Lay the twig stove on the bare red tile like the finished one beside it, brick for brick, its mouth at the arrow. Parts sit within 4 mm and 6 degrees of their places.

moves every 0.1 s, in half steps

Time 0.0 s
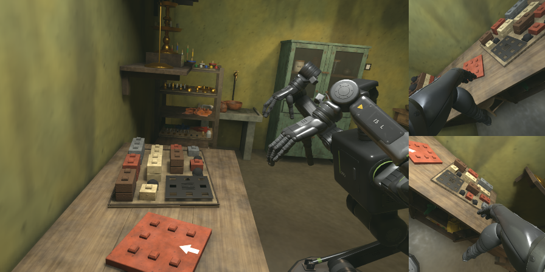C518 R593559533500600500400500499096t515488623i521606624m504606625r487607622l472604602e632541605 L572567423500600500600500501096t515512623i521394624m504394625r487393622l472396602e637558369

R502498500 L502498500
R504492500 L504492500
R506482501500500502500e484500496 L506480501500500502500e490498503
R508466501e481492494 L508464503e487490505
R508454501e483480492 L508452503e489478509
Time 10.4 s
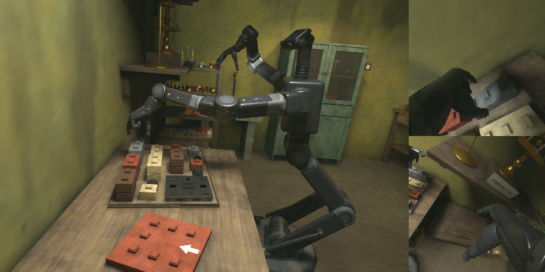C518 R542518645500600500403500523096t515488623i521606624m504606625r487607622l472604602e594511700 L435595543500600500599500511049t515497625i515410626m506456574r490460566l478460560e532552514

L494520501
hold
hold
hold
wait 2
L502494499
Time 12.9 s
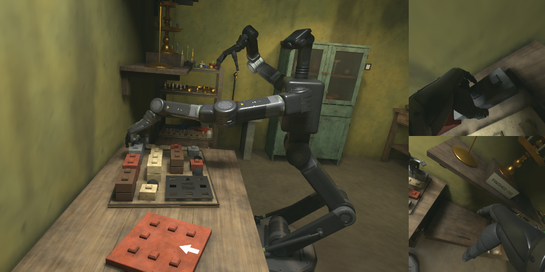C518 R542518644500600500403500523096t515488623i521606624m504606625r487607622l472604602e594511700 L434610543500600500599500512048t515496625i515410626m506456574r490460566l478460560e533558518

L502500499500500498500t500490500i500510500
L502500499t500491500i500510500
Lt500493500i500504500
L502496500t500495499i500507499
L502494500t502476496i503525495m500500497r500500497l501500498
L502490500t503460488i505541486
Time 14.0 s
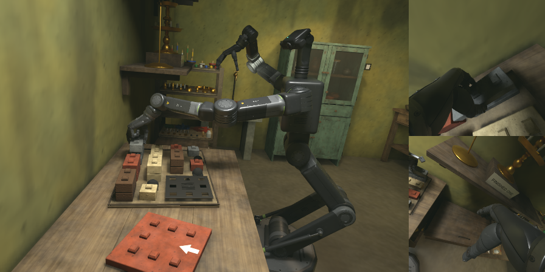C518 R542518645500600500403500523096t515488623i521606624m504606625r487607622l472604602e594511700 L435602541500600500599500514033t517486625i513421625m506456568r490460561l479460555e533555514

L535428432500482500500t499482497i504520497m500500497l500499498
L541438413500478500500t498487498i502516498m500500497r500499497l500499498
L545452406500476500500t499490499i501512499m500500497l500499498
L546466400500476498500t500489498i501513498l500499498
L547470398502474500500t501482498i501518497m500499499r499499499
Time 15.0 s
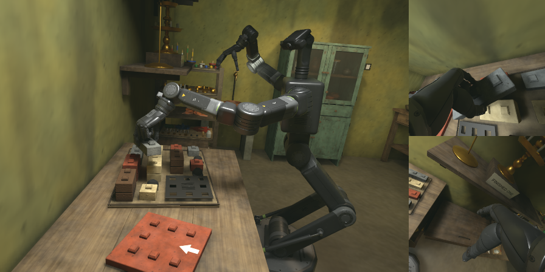C518 R542518644500600500403500523096t515488623i521606624m504606625r487607622l472604602e594511700 L456588493500600501585499553034t515487625i515422626m506455563r490457556l478458551e550551476

L547496398500474500500t502474495i503526494
L549500397500474500500t501477496i503523495
L548502400500474500500t501479497i503521496
L549504398498474500500t501480497i502520496
L549506398498474500500t501481497
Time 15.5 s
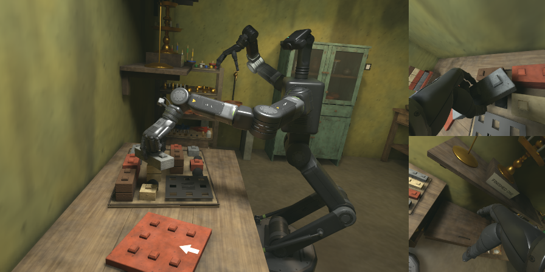C518 R542518644500600500403500523096t515488623i521606624m504606625r487607622l472604602e594511700 L468590467500600501571500571034t515488625i515422626m506455563r490457556l478458551e562550464

L547506398500474500500t501479497
L549510397500474500500t502478497i503521496
L549514398500474500500
L548516400500474500500t501477496i502522495
L546518400500474500500t501476496i502523495
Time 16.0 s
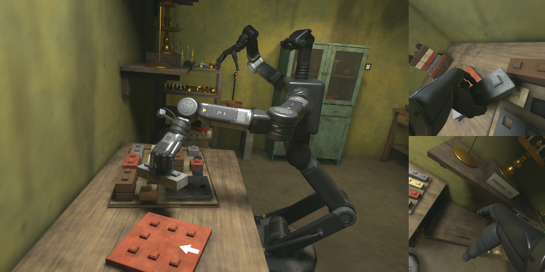C518 R542518644500600500403500523096t515488623i521606624m504606625r487607622l472604602e594511700 L479594441500600501553499585034t515488625i515422626m506455563r490457556l478458551e572548457

L546522402498476500500t501475496i502524495
L545526406498476500500t501476496
L544530412500478500500i503523495
L536532426500482500500
L527532445498486500500
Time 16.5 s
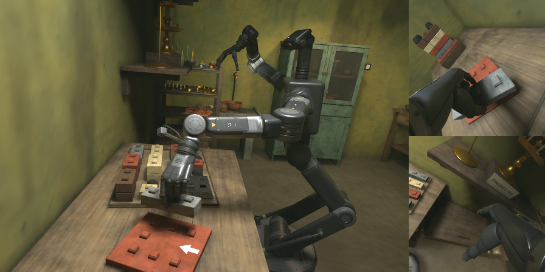C518 R542518644500600500403500523096t515488623i521606624m504606625r487607622l472604602e594512700 L490603417500600501535499594034t515488625i515422626m506455563r490457556l478458551e577548455

L518528465498490500500
L512522482
L505510495500498502500
hold
Lt502475496i502524495
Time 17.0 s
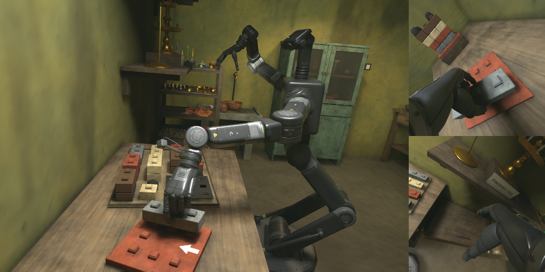C518 R542518644500600500403500523096t515488623i521606624m504606625r487607622l472604602e594512700 L492609412500600501531500595034t515488625i515422626m506455563r490457556l478458551e577550455

hold
hold
hold
hold
L503492505t502477496i502523495
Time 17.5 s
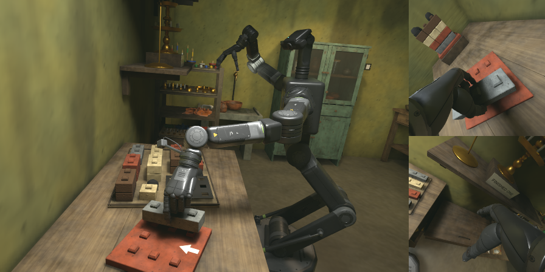C518 R542518644500600500403500523096t515488623i521606624m504606625r487607622l472604602e594512700 L492609412500600500531500595034t515488625i515422626m506455563r490457556l478458551e577550455

hold
hold
hold
L504504501504500509500
L504518501507500516500i503522496
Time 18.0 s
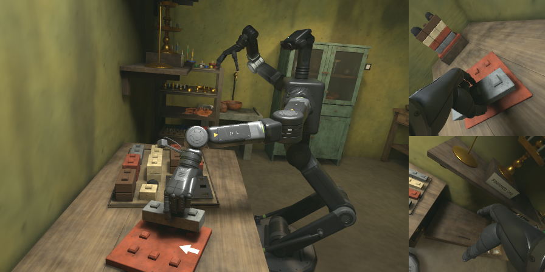C518 R542518644500600500403500523096t515488623i521606624m504606625r487607622l472604602e594512700 L492610412498600501531499595034t515488625i514422625m506455563r490457556l478458551e577549455

L504522501505500514500
L503518503
L501512502t500478497
L501508502
L501504502t501477496
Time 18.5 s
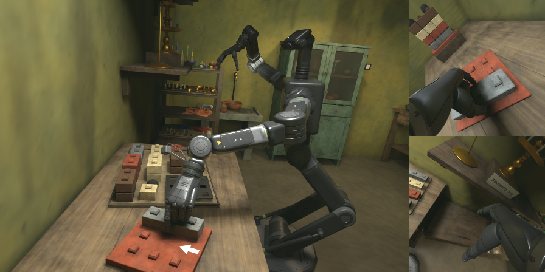C518 R542518644500600500403500523096t515488623i521606624m504606625r487607622l472604602e594512700 L492616412492600504531499595034t515488625i514422626m506455563r490457556l478458551e579550454

L503500503
hold
hold
Lt501477496i503523495
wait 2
L502496500t500488499i501512499
Lt500499500i499500500
L501494502t500501500i500499500
L501492502t500501500i500498500
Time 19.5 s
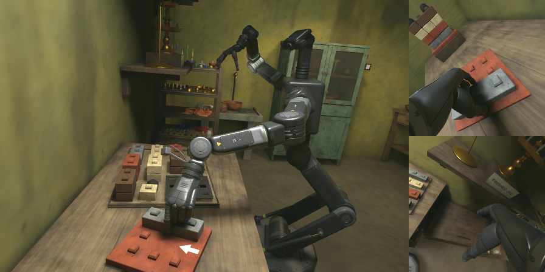C518 R542518644500600500403500523096t515488623i521606624m504606625r487607622l472604602e594512700 L492616413492600503531499595037t515489625i514420626m506455563r490457556l478458551e579550454

L502484500t500502500i500498500
L501472504t500502500i500498500
L496456516498504500500t500507500i500493500m500501504r500502503l500501501
L488444534498508500500t500505500i501494500m500501506r500503504l501502505
L476440560500514500500t500502500m500500506r500502506l500501504
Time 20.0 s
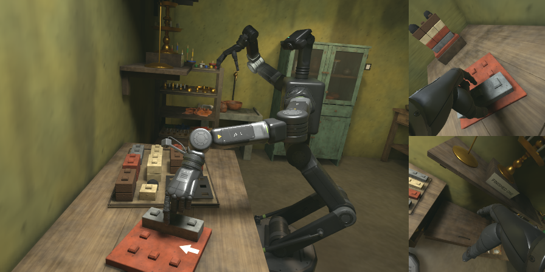C518 R542518644500600500403500523096t515488623i521606624m504606625r487607622l472604602e594511700 L491609415492600503533500594046t514495625i514413626m506456566r490459559l478460553e580548454

L466444582500520498500m500500506l500501502e493488503
L458454599500524498500m500500505l500500502
L454462606499526498500m500500504r500500502
L453472610499526498500r500500502
L451476610499528498500r500500502l500500502
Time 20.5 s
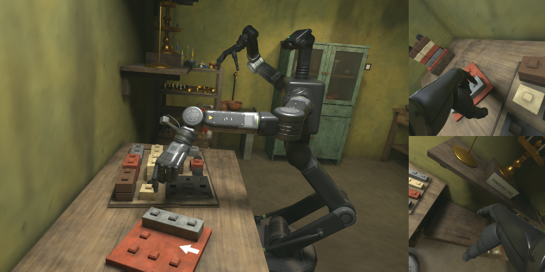C518 R542518644500600500403500523096t515488623i521606624m504606625r487607622l472604602e594511700 L480598439494600504552500586046t515495625i515412626m506456574r490460564l478460557e576548456

L453480610499528498500r500500502
L453482610500528500500
L453486612500528500500r500500501l501500501
L453488612498526500500e450508536
L453490612498526500500
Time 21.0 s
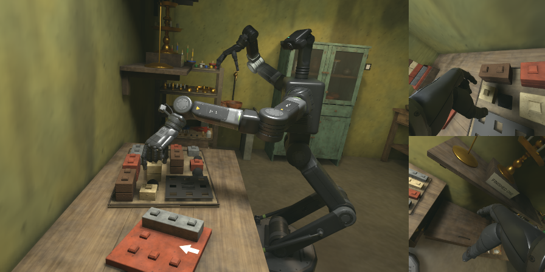C518 R542518644500600500403500523096t515488623i521606624m504606625r487607622l472604602e594511700 L468595467497600503571500571046t515495625i515412626m506456574r490460566l479460559e564551463

L453492612498528500500l500501501
L453496610499528498500
L453496610498528500500
L455498611500526500500
L455500611498526500500
